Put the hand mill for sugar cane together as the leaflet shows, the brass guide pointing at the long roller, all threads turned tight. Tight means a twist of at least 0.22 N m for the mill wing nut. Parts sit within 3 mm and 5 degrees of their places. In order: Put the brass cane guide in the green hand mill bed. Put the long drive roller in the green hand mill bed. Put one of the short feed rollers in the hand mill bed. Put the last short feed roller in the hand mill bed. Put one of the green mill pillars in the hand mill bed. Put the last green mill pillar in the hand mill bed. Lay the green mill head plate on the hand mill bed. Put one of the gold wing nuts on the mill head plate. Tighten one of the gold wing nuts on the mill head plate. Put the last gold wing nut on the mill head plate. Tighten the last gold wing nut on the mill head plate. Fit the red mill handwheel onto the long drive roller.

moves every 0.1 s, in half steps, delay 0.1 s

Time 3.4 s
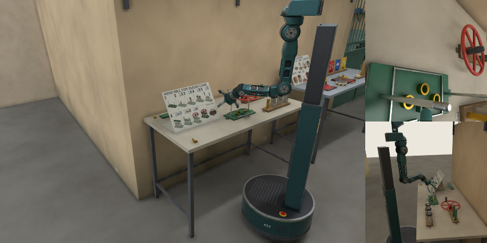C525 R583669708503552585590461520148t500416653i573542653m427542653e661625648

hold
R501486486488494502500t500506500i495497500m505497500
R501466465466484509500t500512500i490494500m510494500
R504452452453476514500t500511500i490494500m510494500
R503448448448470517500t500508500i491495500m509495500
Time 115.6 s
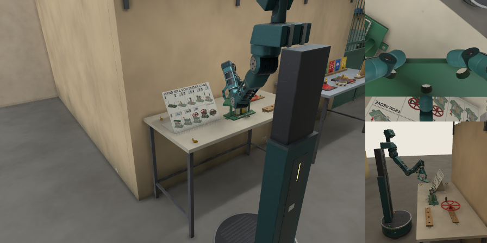C525 R584647664500600500421500439064t500464651i531518651m458524653e580629601

B543495431
R501496497 B537496442
B530497454
R498494496 B523497465
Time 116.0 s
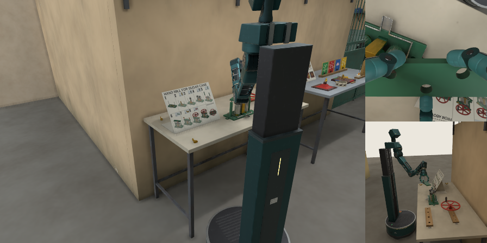C525 R603647681500600500410500457064t500464651i531518651m458524653e587629620

B516498478
B508498492
R497496495
hold
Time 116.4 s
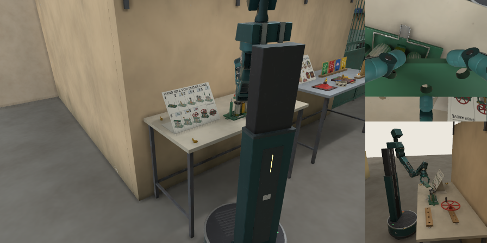C525 R611647687500600499407500464064t500464651i531518651m458524653e590629628

R498496496
hold
hold
R497502536500510500500 B500500500
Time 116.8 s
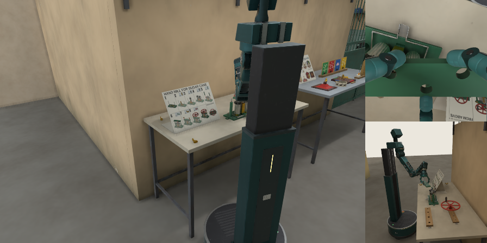C525 R610647687500600500407500463064t500464651i531518651m458524653e589629627

R493506570501520502500
R491508592503526501500
R490512599503528501500
R491510592503526501500
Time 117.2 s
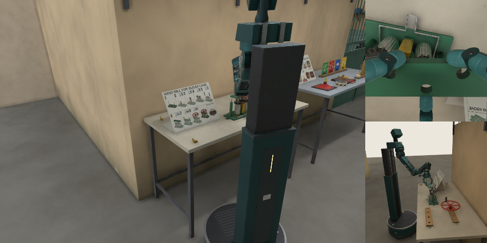C525 R609649699500600500403499475064t500464651i531518651m458524653e588621636

R493506575503522501500
R494502556503516501500
R496498530503508501500
R499496510
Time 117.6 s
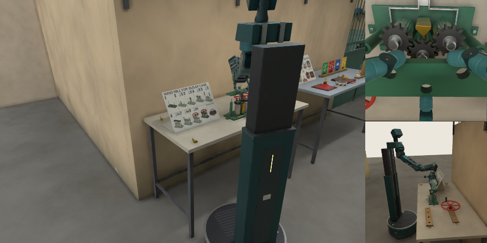C525 R607652716499600500400499491064t500464651i531518651m458524653e587602649

hold
hold
R509502488503500501500
R517506477504500500500
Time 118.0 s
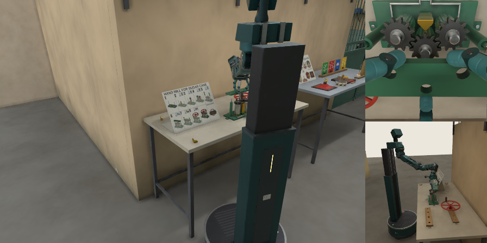C525 R607651717499600501400499492064t500464651i531518651m458524653e587600650

R519508476
R515504481502500499500
R508504489
R503504496
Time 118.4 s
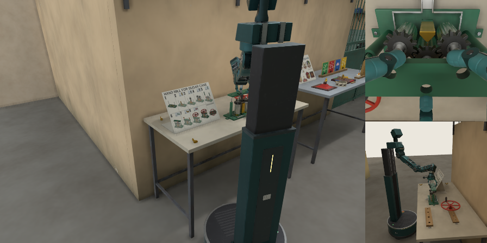C525 R610653713499600503400499492064t500464651i531518651m458524653e589608645

R500506500
R500506500
R499506498
R499508498
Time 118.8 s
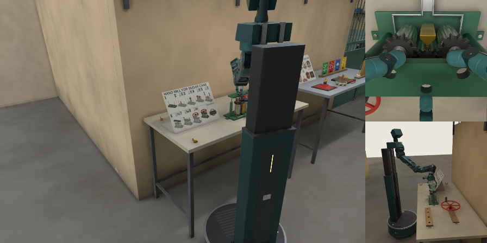C525 R611655713499600503400500492064t500464651i531518651m458524653e589609645

R499510498
R500508500
R500508500
R500508500
